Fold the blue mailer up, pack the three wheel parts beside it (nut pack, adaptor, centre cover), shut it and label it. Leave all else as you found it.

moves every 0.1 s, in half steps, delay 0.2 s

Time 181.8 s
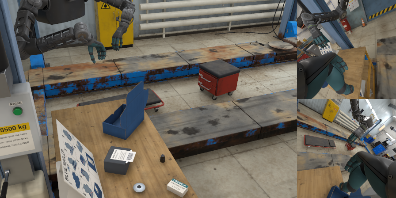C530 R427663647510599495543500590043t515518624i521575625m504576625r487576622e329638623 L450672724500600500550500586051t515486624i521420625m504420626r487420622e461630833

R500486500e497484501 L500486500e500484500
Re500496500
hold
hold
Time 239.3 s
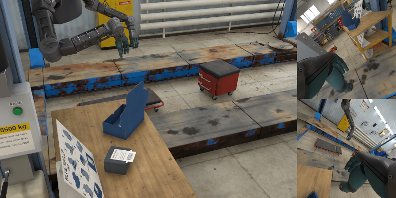C530 R460660652512599499516500599043t515518624i521575625m504576625r487576622e369634603 L474720850500600500465500594039t515480624i521426625m504426625r488426622e395631855

B493508469
B495505480
B498502490
B501499491
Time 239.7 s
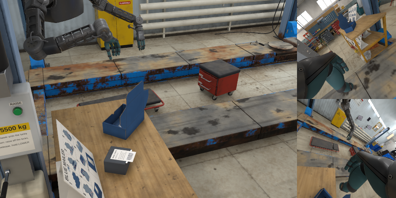C530 R448660647511599497527500596043t515518624i521575625m504576625r487576622e354634608 L485720842500600500476500597039t515480624i521426625m504426625r488426622e406631856

B503497480
B505496464
B506494450
B507493440
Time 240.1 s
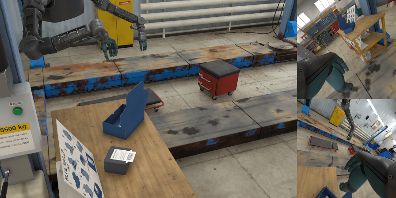C530 R444660642511599497532500595043t515518624i521575625m504576625r487576622e347634607 L491720835501600500481500598039t515480624i521426625m504426625r488426622e414631851

B509493433
B510493430
B510493432
B509494438
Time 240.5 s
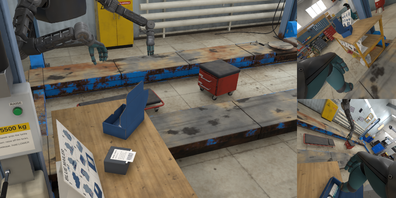C530 R427660624510599495549500587043t515518624i521575625m504576625r487576622e324634608 L509720805501600500500500600039t515480624i521426625m504426625r488426622e438631834

B508496447
B506497459
B504498474
B501500489
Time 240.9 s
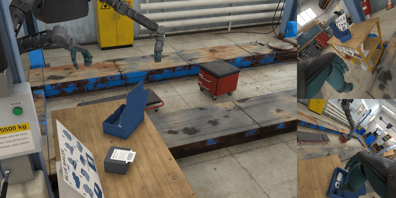C530 R408660610509599493564500577043t515518624i521575625m504576625r487576622e306634612 L522720773500600500518500598039t515480624i521426625m504426625r488426622e455631816

hold
hold
hold
hold
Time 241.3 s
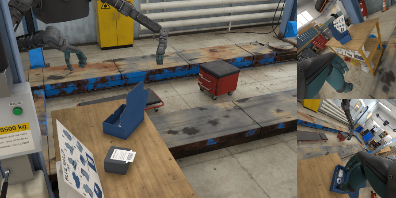C530 R405660609509599493566500575043t515518624i521575625m504576625r487576622e304634613 L523720768501600500521500598039t515480624i521426625m504426625r488426622e457631815

hold
hold
Re506512507
Re516534521
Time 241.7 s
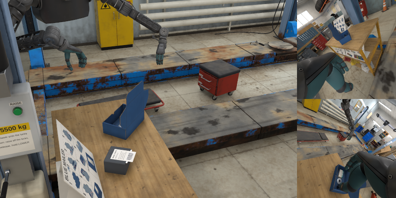C530 R405660608509599493566500575043t515518624i521575625m504576625r487576622e304634613 L523720768501600500521500598039t515480624i521426625m504426625r488426622e457631815

Re527548531
Re531552537
Re537550539
Re541548540
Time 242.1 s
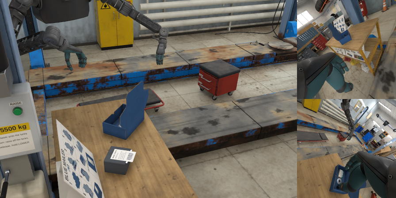C530 R405660608509599493566499575043t515518624i521575625m504576625r487576622e309643619 L523720768501600500521500598039t515480624i521426625m504426625r488426622e457631815

Re542544541
Re541538539
hold
R500500500
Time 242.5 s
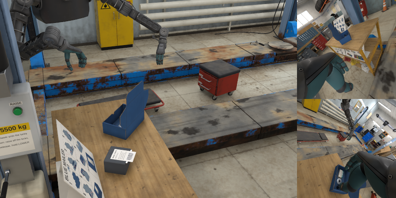C530 R405660608509599493566499575043t515518624i521575625m504576625r487576622e318652628 L523720768501600500521500598039t515480624i521426625m504426625r488426622e457631815

hold
hold
R519492490511518498500e503492491
R536482477523538496500t500501500e511490487
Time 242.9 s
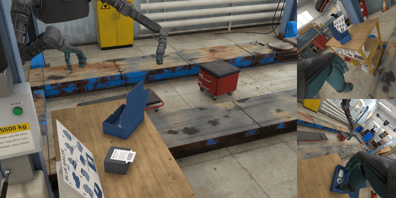C530 R405660608509599493566500575043t515518624i521575625m504576625r487576622e318653628 L523720768501600500521500598039t515480624i521426625m504426625r488426622e457631815

R544478472525544494500
R544478472525544496500
R544478472526544499500
R547476470526544499500t500501500r500499500
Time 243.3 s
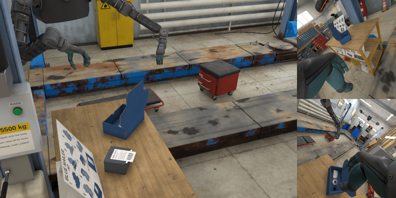C530 R414656603511599508585486550042t515518624i521575625m504576625r487576622e323652627 L523720768501600500521500598039t515480624i521426625m504426625r488426622e457631815

R550476469523544500500m500499500
R549478471523544500500
R549478471526544499500
R547478470526544499500
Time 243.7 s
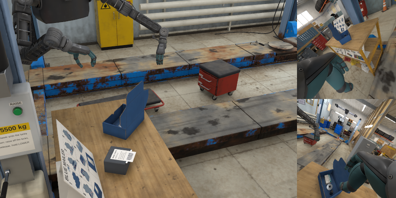C530 R425651597516596522597480516041t515519624i521575625m504575625r487575622e331651627 L523720768501600500521500598039t515480624i521426625m504426625r488426622e457631815

R547476470526544499500i500499500
R547476470527542497500
R547478470527542497500
R547478470526544499500
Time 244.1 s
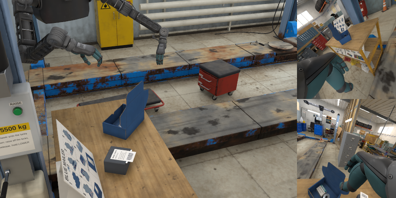C530 R435645591527590535596479480040t515519624i521575625m504575625r487575622e339650627 L523720768501600500521500598039t515480624i521426625m504426625r488426622e457631815

R546478472526544499500e525490496
R546478472527544497500e511484487
R546478472527544497500e512482485
R546478472527542497500r500499500e514480484
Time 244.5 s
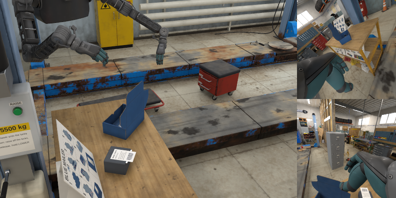C530 R446640585540582541583486446040t515519624i521574625m504575625r487575622e344648626 L523720768501600500521500598039t515480624i521426625m504426625r488426622e457631815

R548478473527542497500t500505500i500498500m500499500e520480486
R543478475527540497500t499500500i500501500m501500500e516480485
R528486487516526497500t500504500i500498500m500498500e508486490
Rt500498500i501500500m500499500
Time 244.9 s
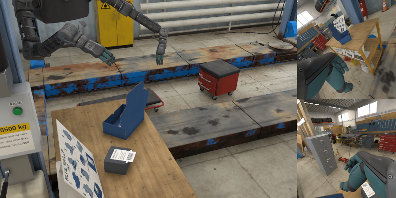C530 R457635580555572542562499422037t515522624i521574625m504574625r487574622e348643623 L523720768501600500521500598039t515480624i521426625m504426625r488426622e457631815

hold
Rm500501500
hold
Ri499500500
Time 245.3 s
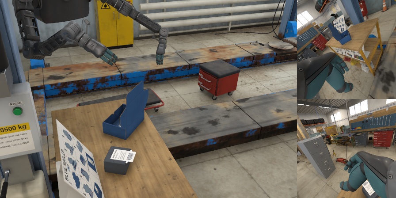C530 R458635579557571541559500419039t515520624i522573625m504574625r487574622e348642623 L523720768501600500521500598039t515480624i521426625m504426625r488426622e457631814

hold
R499500502
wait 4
L499500497
L497500490501498503500
L495500485502496505500
